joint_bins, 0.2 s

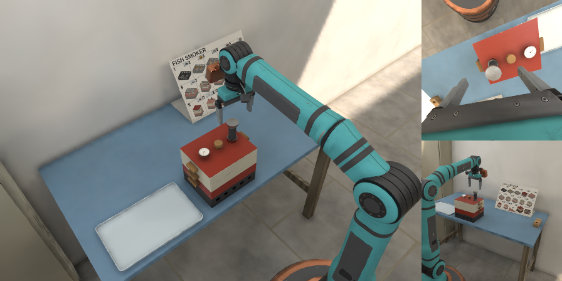R joints -16 -3 87 0 97 8, 591 154 1120, 0 0 -100, -14 99 0, 110. Base. Camera -237 556 1933, 65 -24 -72, -38 -92 -3

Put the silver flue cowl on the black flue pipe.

128 121 130 128 134 128 254 128 128 128
